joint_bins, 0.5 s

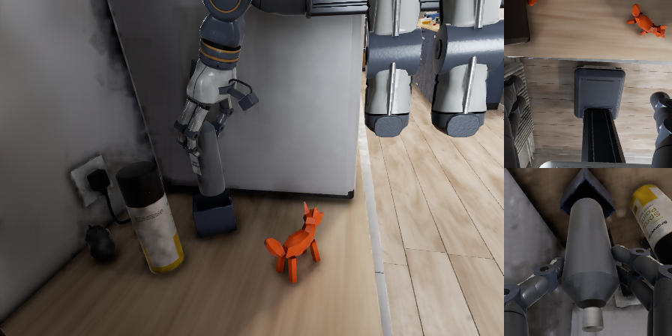R joints -7 95 244 -10 -71 -66, 807 -120 201, 41 -12 -91, 28 96 0, 43, tips 0 -29 145, 12 31 147, -12 30 147. L joints -5 115 115 0 -115 95, 534 129 353, 0 0 -100, 0 -100 0, 126, tips 0 75 145, 12 -74 147, -12 -74 147. Torso joints 672. Camera 560 319 384, 31 -83 -46, -95 -29 -12

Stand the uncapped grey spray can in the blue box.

130 119 132 131 136 128 57 128 128 128 128 128 128 128 128 128 128 128 128 128 128 128 255 128 128 128 128 128 128 128 128 128 128
